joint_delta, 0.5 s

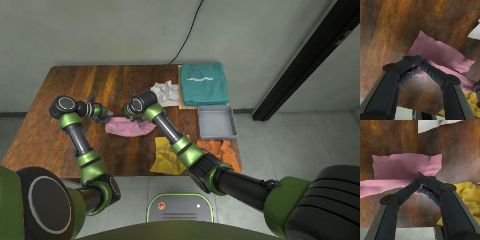R joints -42 24 83 24 -71 125, 521 214 135, 23 4 -97, 3 -100 -3, 0, tips 0 -8 146, 12 4 147, -12 5 147. L joints 31 8 105 48 -105 90, 521 373 135, 24 1 -97, 32 -95 7, 0, tips 0 8 146, 12 -5 147, -12 -5 147. Torso joints 621. Base. Head 0 60. Camera 100 2 859, 50 0 -87, 0 -100 0

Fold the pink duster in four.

R463440518491532531500t500513494i500491495m500490496 L532430515480489437500t500488495i500511495m500509496 B500500500 E501500
